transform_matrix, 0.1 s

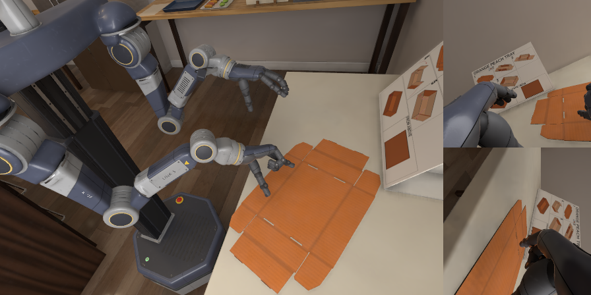R 572 45 41, 70 -29 -66, 38 93 0, 72, tips 15 -12 123, 15 106 124, 6 44 74, -10 40 67, -21 39 60. L 494 226 163, 50 -18 -85, -87 -11 -49, 96, tips 15 12 123, 21 -106 124, 4 -106 125, -13 -107 122, -28 -104 102. Base. Camera 661 -337 600, -38 59 -72, 91 36 -19
right matrix: -0.610 0.376 0.697 0.572 0.246 0.926 -0.285 0.045 -0.753 -0.003 -0.658 0.041; gripper: 0.072; thumb: 0.015 -0.012 0.123; index: 0.015 0.106 0.124; middle: 0.006 0.044 0.074; ring: -0.010 0.040 0.067; little: -0.021 0.039 0.060
left matrix: 0.000 -0.866 0.500 0.494 -0.978 -0.106 -0.182 0.226 0.210 -0.489 -0.847 0.163; gripper: 0.096; thumb: 0.015 0.012 0.123; index: 0.021 -0.106 0.124; middle: 0.004 -0.106 0.125; ring: -0.013 -0.107 0.122; little: -0.028 -0.104 0.102
base: 0.000 0.000 0.000

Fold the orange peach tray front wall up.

right matrix: -0.611 0.375 0.697 0.579 0.248 0.927 -0.282 0.042 -0.752 0.000 -0.660 0.039; middle: 0.006 0.044 0.075; ring: -0.010 0.040 0.066
left matrix: 0.000 -0.865 0.501 0.495 -0.977 -0.106 -0.183 0.226 0.211 -0.490 -0.846 0.163
